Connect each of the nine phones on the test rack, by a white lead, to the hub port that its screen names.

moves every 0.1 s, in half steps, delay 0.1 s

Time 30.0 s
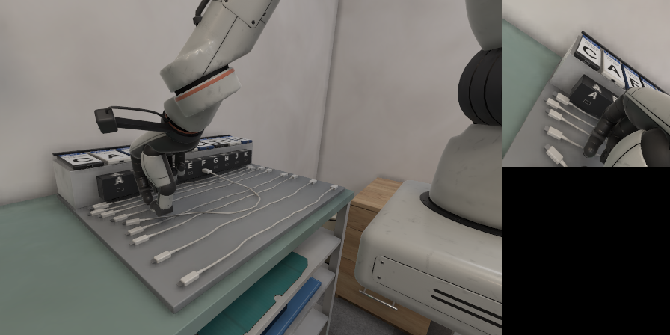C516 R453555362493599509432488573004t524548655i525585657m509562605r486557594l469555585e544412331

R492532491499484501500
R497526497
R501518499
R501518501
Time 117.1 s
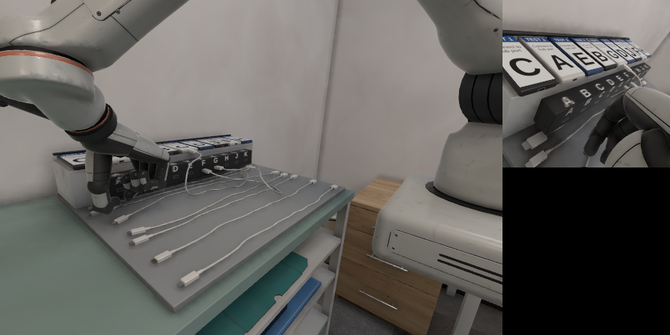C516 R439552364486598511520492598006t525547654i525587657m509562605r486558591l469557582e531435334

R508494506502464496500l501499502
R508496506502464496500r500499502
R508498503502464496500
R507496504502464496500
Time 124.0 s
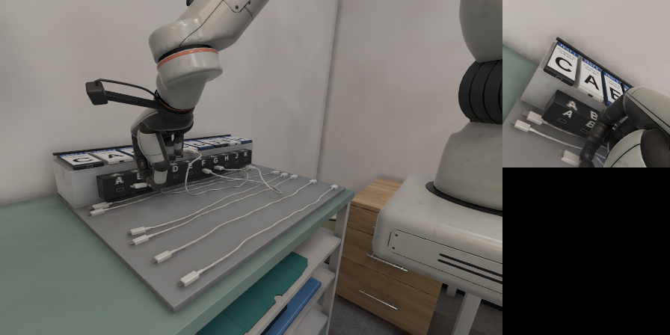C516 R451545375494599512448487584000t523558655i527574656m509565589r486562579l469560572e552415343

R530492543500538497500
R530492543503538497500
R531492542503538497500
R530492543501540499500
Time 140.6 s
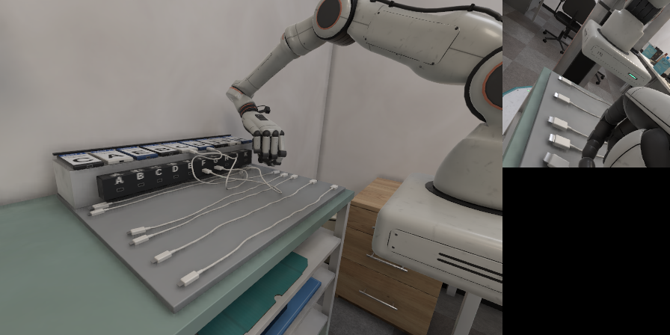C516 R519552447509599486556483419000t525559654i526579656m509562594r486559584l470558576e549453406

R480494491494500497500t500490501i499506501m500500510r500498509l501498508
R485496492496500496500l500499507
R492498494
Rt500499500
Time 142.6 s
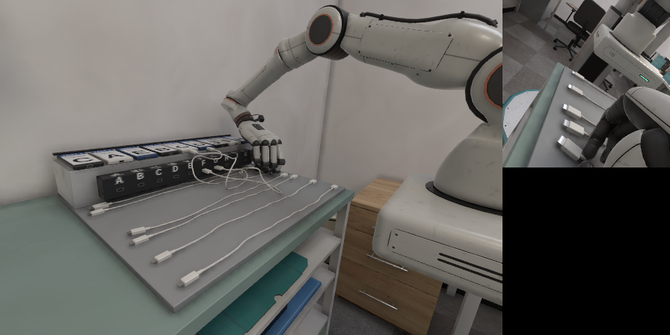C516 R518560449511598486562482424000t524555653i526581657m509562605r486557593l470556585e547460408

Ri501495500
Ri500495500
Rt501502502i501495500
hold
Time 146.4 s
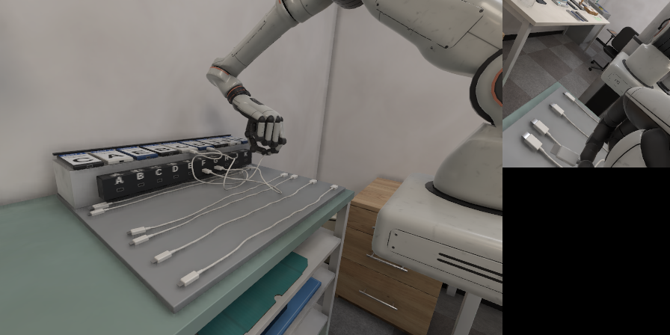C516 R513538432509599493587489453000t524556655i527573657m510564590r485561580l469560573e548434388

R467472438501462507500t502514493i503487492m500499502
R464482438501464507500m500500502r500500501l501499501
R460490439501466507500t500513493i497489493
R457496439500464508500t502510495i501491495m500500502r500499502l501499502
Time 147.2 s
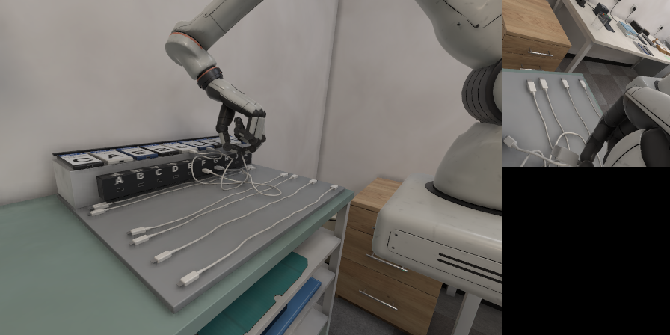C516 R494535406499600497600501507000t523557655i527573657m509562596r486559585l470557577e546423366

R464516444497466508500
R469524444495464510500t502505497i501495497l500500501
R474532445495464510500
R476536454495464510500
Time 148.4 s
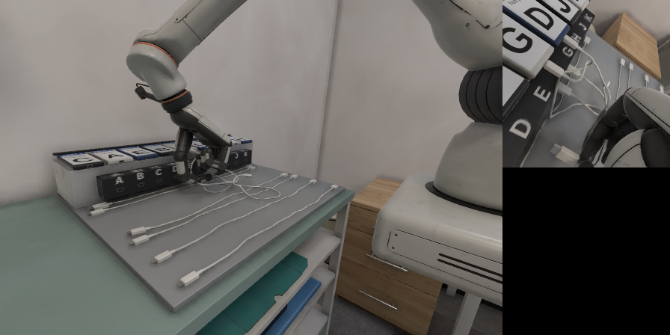C516 R467552394492599485574516565000t524557655i527573657m509562600r486558589l470556580e538429358

R485504511t502507497i501493496
R494500505r500500498
Rt502508496i501492495m500500498l501500498
Rt502509496m500500496r500501497l501501497
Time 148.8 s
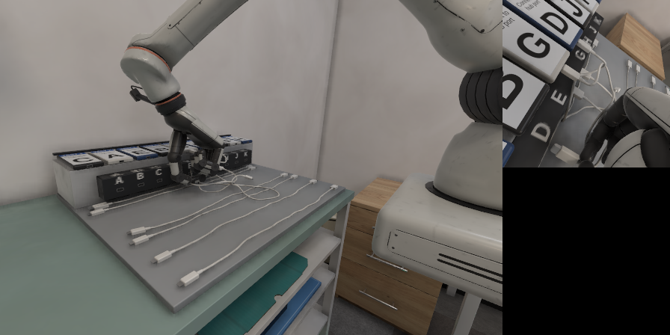C516 R465553396491598485574517565000t523557655i527573657m509562599r486558587l469556579e536431359

Ri502491495m500500496r500501496l501501497
Rt502510495m500500496r500501496l501501497
Rm500500496r500501496l500501497
Rm500501496l500501497
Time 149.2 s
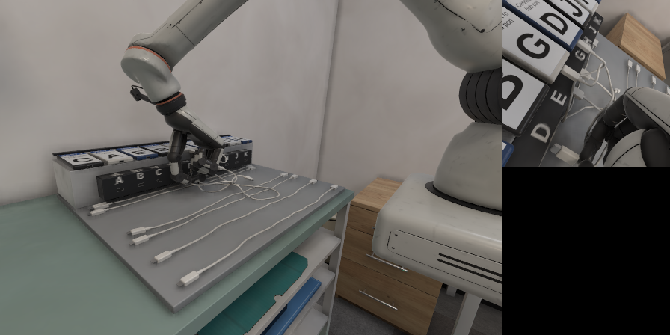C516 R465553396491598485574517565000t524557655i528573657m509562593r486559583l470558575e536431359

R504498502m500501497r499501497
Rm500501498r499502498l500501498
Rm500501498
Rr500501499
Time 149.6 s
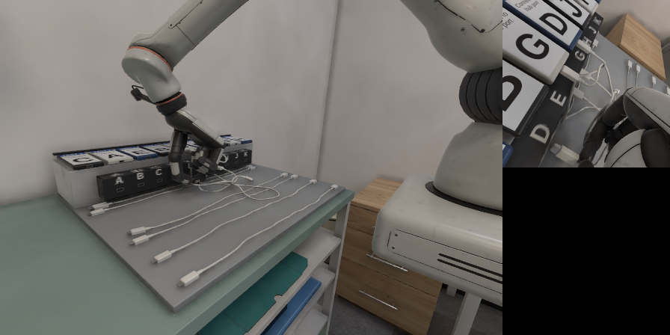C516 R465553396491598485574517565000t524557655i528573657m509563590r486561580l469559572e536430359

hold
R501498499500496500500
R503498494501492499500
R506496486504484499500
R511496479506474497500
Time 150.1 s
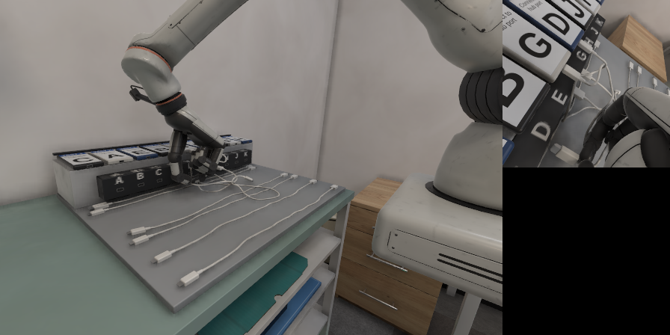C516 R465553395492599486571516569000t524557655i528573657m509564589r486561580l469559572e537430358

R511496473507468496500t502510495i501490494
R511498471507466496500t502512494i501488493
R505498470509464497500t502514492i501486491
R498500472509464497500t503516491i503485490
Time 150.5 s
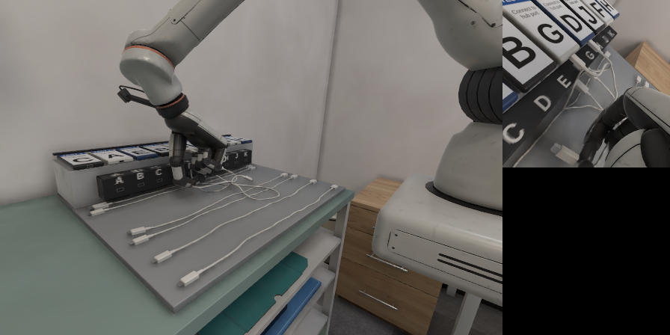C516 R467552389498599489552510585000t523557655i527573657m509564589r486561580l469559572e540426352

R491500470510464499500t503518490i503483489
R488500470510464499500t503519489i502482488
R485498470510464499500t504520489
R484498471508464500500
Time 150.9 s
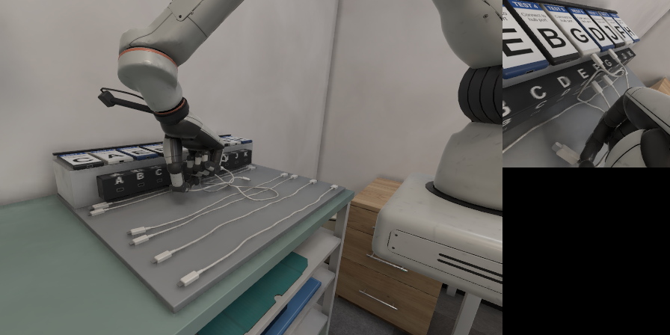C516 R465553383502600497527503596000t523557655i527573657m509564589r486561580l469559572e541424347

R484498471508464500500
R485500470510464502500i504481487
R485500470508466503500
R487500471508468503500
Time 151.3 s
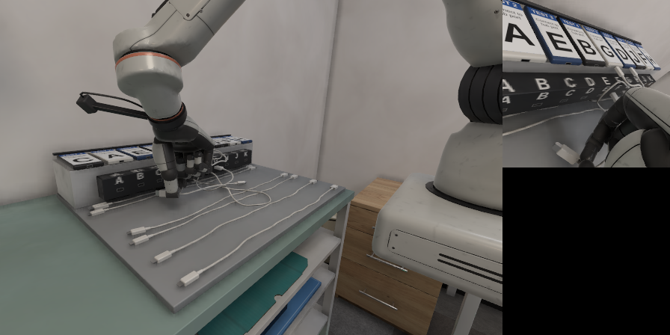C516 R461553378502600503503497600000t523557655i527573657m509564589r486561580l469559572e543423343

R489498477506472503500
R493498484503480503500
R499498493503490503500
Rt503518489i503482488
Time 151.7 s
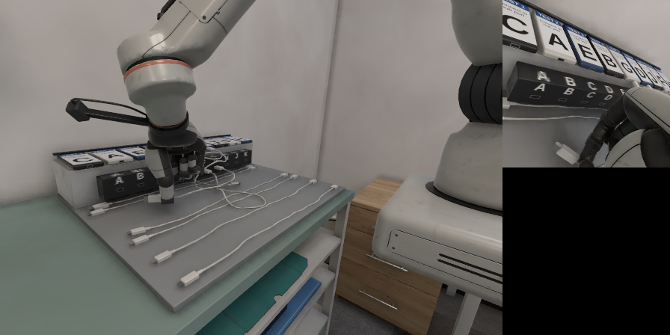C516 R458553373500600508482492598000t524557655i527573657m509564589r486561580l469559572e545421341

Rt503514492i503486491m500501499r499501498l500501499
Rt502509495i502490494
Rr500501499
Ri502490494l501499501
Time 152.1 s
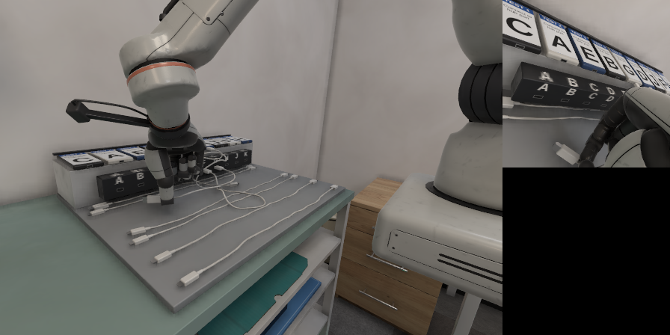C516 R458553373499600509481491598000t524557655i527573657m509565588r485562578l468560571e545421340

Rt501510495m500499501
hold
hold
Rr499500500
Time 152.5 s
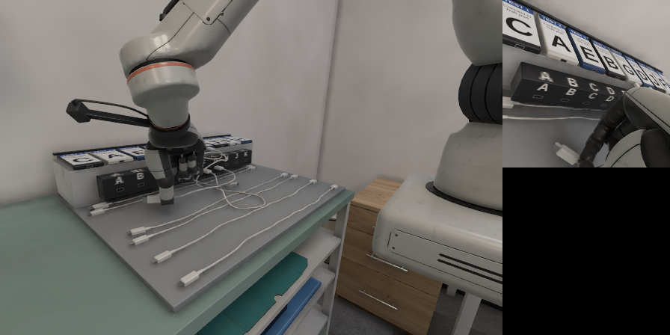C516 R458553373499600509481491598000t523557655i527573657m510564589r486562579l469559572e545421340

R501498501500498500500
R501498499504496502500
R501498499511496503500
R503502497517494503500
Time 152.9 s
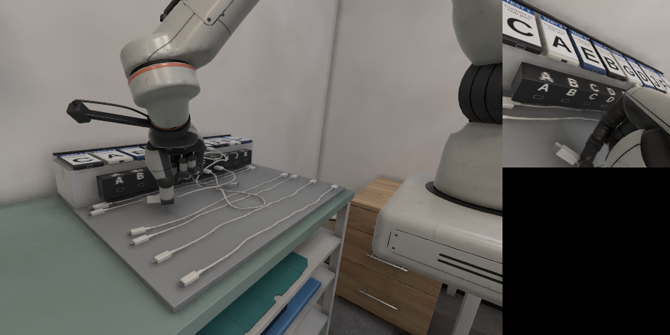C516 R458553373498599511479489597000t523557655i527573657m510564589r485562579l469559572e545421339

R503508497521492505500
R503516497515494505500t503513493i503488492
R503524497508496503500t503515492i503486491
R501522501t502511494i501488493
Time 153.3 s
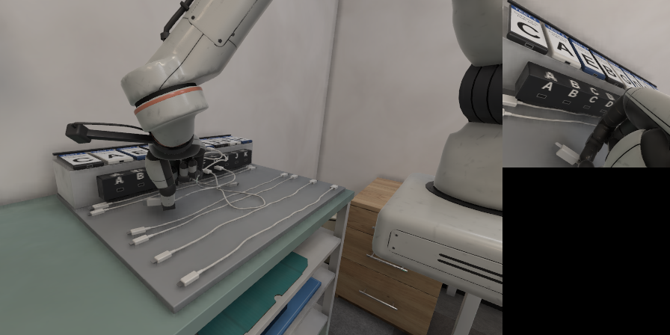C516 R458556373495597523475477594000t526557655i530573658m510564589r485562579l469559572e542424336

R501514501t500510495i498490494
R501504501t501506496i500494495m500500502r500499502l501499502
R503502500t502497499i500505498m499500506r500498506l501498505
Rt501488501i498513499m499500510r500498508l501497510
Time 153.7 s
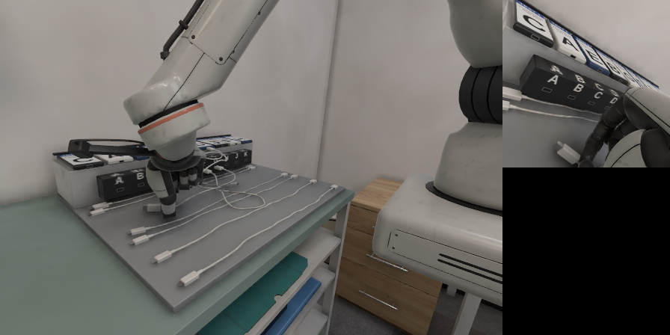C516 R458559373494597523475476594000t523557655i527574657m509564590r485561580l469559573e540425336

Rt501487502i498515500m499498513r500497511l501498506
Rt500490500
Rt500494500i500504500r501498505l501500502
Rt500496500m500500503r500500503
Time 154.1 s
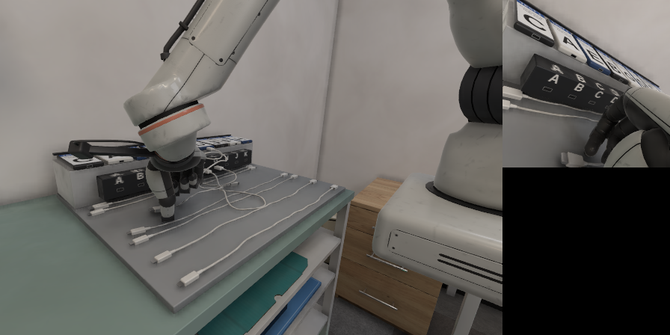C516 R458559373494597523475476594008t525546655i525589657m509562603r486557592l469556580e540425336

Rl500500502
R503498500l500500502
Ri499500500l500500502
hold
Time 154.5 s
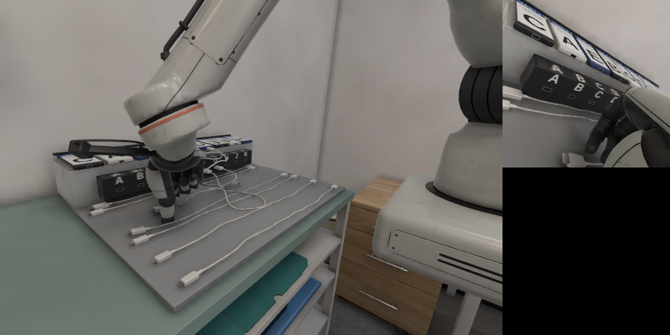C516 R458559373494597523475476594010t525544654i525589656m509562605r486557594l469556583e540425336

hold
hold
hold
R503494500t499499501
R503488500t499501500i500498500
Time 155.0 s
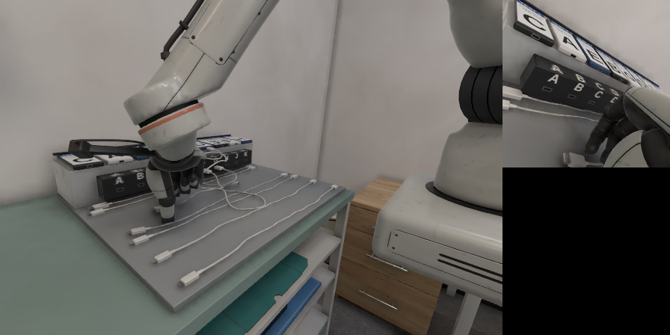C516 R458559373494597523475476594010t525544654i525589656m509562605r486557594l469556584e540425336

R507476502t500501500i500499500
R515466505t501507497i501494497m500500498r500500498l501500499
R520462506t500504500i500496500m500501500r500499500l501499500
R522466506t501504498i501495498m500500499r500500499l501500499
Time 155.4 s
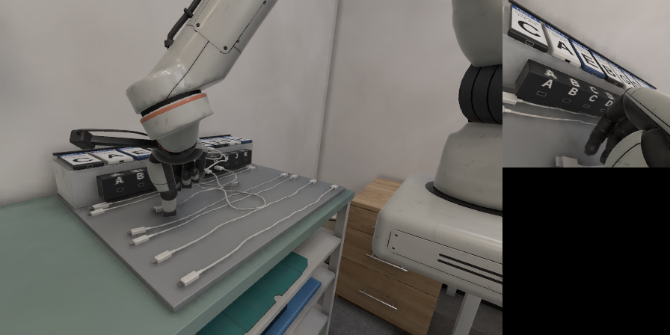C516 R460553374494597523475476594005t525547654i525586655m509561604r486557593l469556584e545421337

R515478505t500497501i500501501m500500502r500500501l500500501
Rt500499500i500499500m500500501
Rt500504498i501494498m500500498r500500497l500500499
Rt500500501i500500501m500501500r500500499l501500500
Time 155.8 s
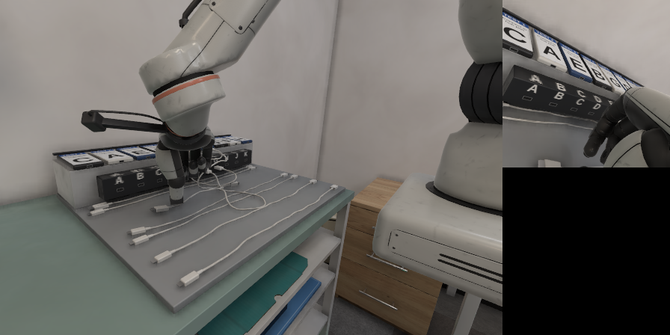C516 R462550374494597523475476594005t525547654i525585656m509561605r486557594l469556584e548419337

Rt500505499i500497499m500500499r500500498l501500499
R501498501500496500500t500499502i499503502m500500502r500500502l501500501
R501498504497490500500
R501500507497482500500
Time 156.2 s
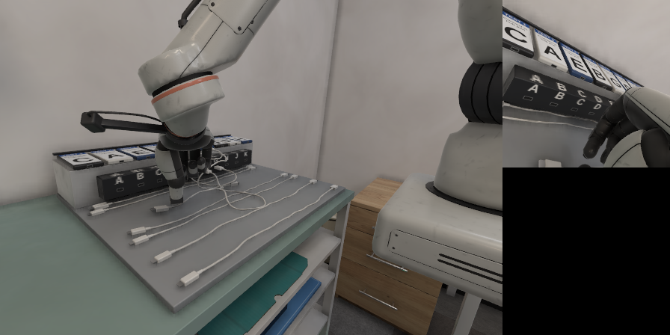C516 R462550374494597523473476593001t525550654i525583656m509561604r486557593l470556584e549418338

R504502510496474498500
R502502511493466498500
R504500513493466498500
R504502513494466497500
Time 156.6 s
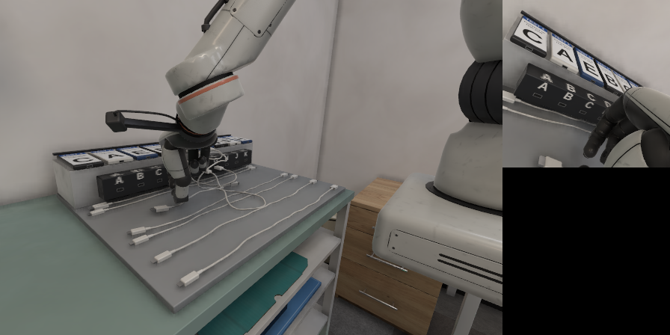C516 R462551376491598518453480586002t525549655i525585657m509561605r486557594l470556584e554414342

R502502511496468498500
R503500509496476498500
R505500506496484498500
R503498503497490500500
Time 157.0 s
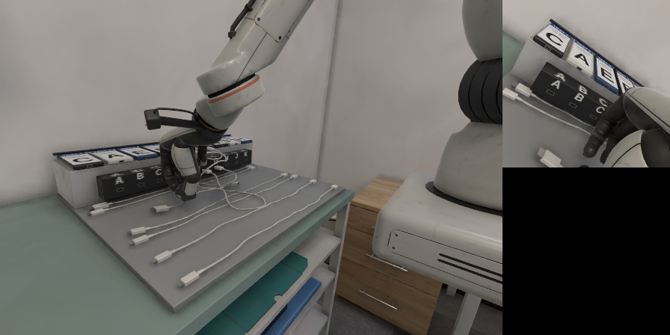C516 R462552378491599513437484576002t525549655i525585657m509561605r486557594l470556584e557413345

hold
hold
hold
R496508496
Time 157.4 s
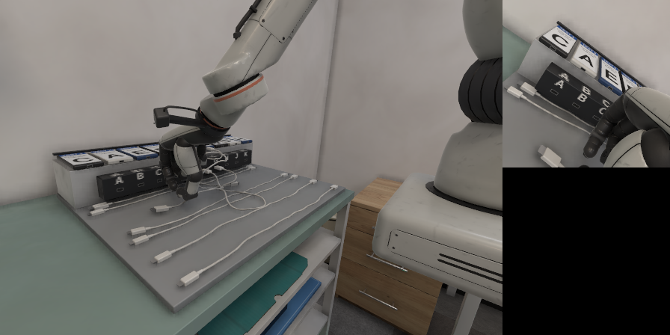C516 R462552378490599512433485573002t525549655i525585657m509561605r486557594l470556584e558412346

R492520491501498501500
R489530488501496501500
R488534490499496501500
R492530494
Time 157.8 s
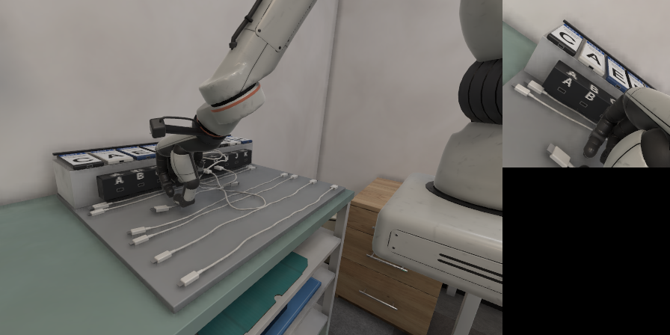C516 R459557376490599512432484572003t525549655i525585657m509561605r486557594l470556584e552416346

R500522500
R503514500
R504516502
R503516503t500498503
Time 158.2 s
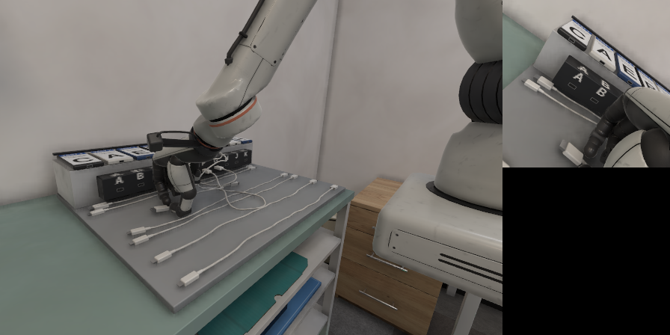C516 R459560376489599511432485571001t524550652i525585657m509561605r486557594l470556584e550417346

Rt500500503i500497500
Rt500502503i500495500
Ri501495500
Ri501494500
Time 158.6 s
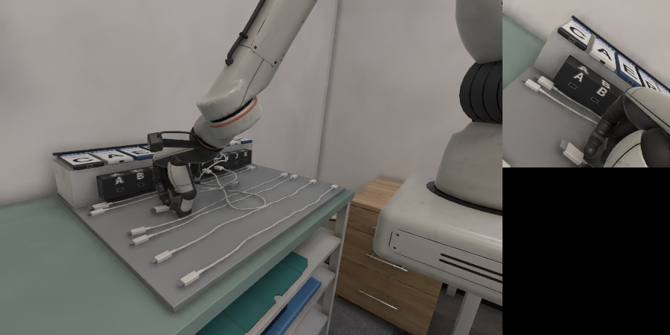C516 R459560375489599511432485571000t524551653i525583657m509561605r486557594l470556584e550417346

R503516503i501494500
hold
Rt501497502i501494500
Rt501498501i500497499
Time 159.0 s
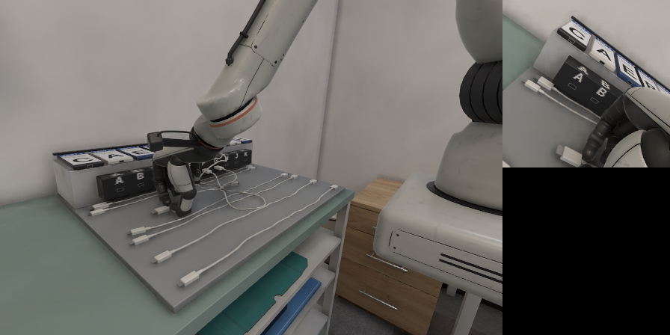C516 R458560376489599511432485572000t524551653i526580657m509561605r486557594l470556584e550417346

Rt501505499i501492496m500500498r500500498l500500499
Rt502513495i502487492m500500496r500500496l500500496
Rt503518493i504483489m500500495r500500496l501500496
R501512504503500500500t503515495i503488493m500500495r500500496l501501496
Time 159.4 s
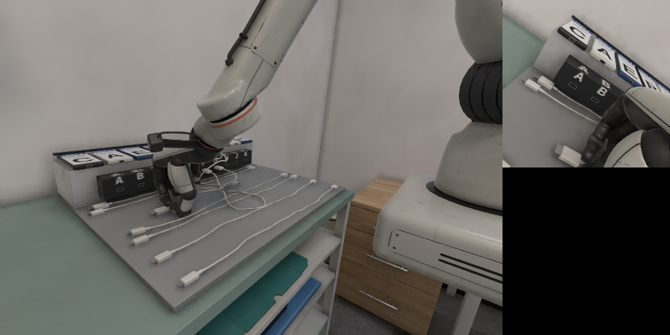C516 R459561375489599511432485571000t524553651i527573654m509561602r486557591l470556582e550417346

Rt502512497i502491495m500500495r500500496l501501496
Rt501509499i501493497m500500496r500501496
Rt501506500i501495498m500500496r500501496l500501497
Rt501503501i500498500m500501498
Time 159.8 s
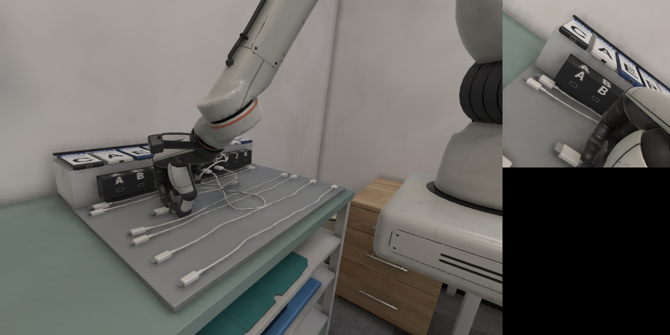C516 R459561375489599511431485571000t524554651i527573654m509561597r486557587l470557578e550417346

Rt501501502i500500501m500501500r500501500l500500501
R501504504m500500503r500501502
R501494504m500500504r500500503l501499503
R501482504t501502501i500499500
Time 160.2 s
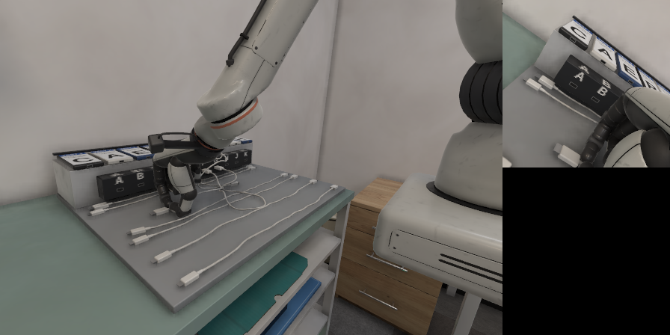C516 R459560375489599511431485571000t524553652i527573655m509562596r486558586l469557578e550417346

R503472503t500503500i500498499m499500502l501499502
R506464497t500503499i500497499
R507464496t500504499i500496499
R506476497i501495498m500501498r499501498l500501498
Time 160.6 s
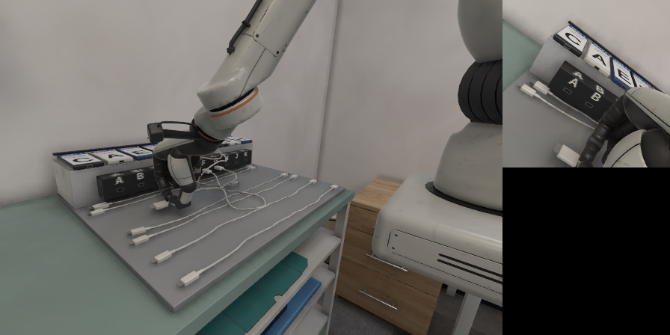C516 R459554375489599512432484571000t525555654i527573656m509562599r486558588l470556580e555413345

R503492500t500505498i501495497m500501497r499501497l500501497
Rt500506498i501494497m500500496r500501496
Rt500507497i501493496m500500496r500501496l500501497
Rt501508497m500500496l500501497
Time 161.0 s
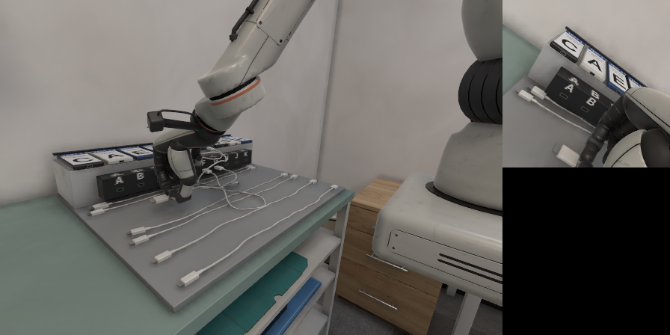C516 R459553375489599512432484571000t525555654i527573656m509562596r486558585l469557577e556413345

R503494500500504500500i502492495m500501496r499501497
R504492502499510499500t501508496m500501497r500501497l500501497
R504486502499516499500m500501497
R507482502499522499500t501510495i502490494r500502498
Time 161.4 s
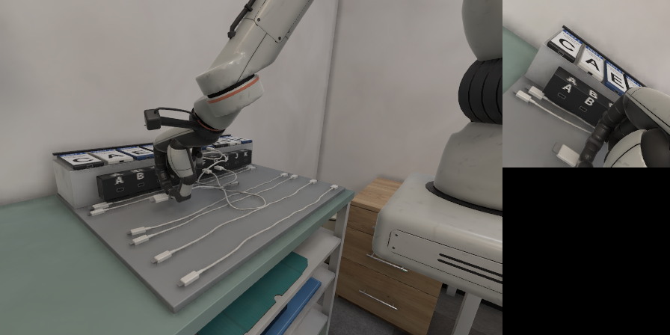C516 R460552375491599512435485575000t525555654i527573656m509563591r486560581l469559573e556413345

R510480502499530496500t501511495
R513480505497534494500i501489493r499501500l501500500
R518484505496536496500t500512494i500488493m500500501r500500501l501500501
R522490506496536496500t500512494m500500502
